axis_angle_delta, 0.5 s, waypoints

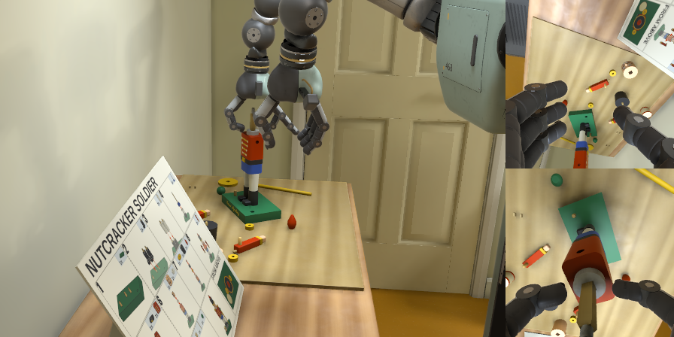R 546 -198 214, 4 0 -100, -100 -7 -4, 39, tips 0 -29 129, 23 99 132, 0 27 131, -23 101 131. L 516 179 302, 3 -24 -97, 100 9 1, 45, tips 0 33 145, 23 -30 146, 0 -30 146, -23 -30 146. Base. Camera 668 1179 590, -8 -94 -32, -100 8 2

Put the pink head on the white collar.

right position: 7.1 17.2 -3.7; rotation: 0.97 0.24 -0.07 12.7; gripper: 5.6; thumb: 0.0 -0.9 0.7; index: 0.0 0.4 -0.4; middle: 0.0 0.9 0.6; ring: 0.0 0.2 -0.2
left position: 0.0 0.0 0.0; rotation: 0.37 0.46 0.81 0.1; gripper: 4.5; thumb: 0.0 -0.1 0.0; index: 0.0 0.0 0.0; middle: 0.0 0.0 0.0; ring: 0.0 0.0 0.0
base: 0.0 0.0 0.0
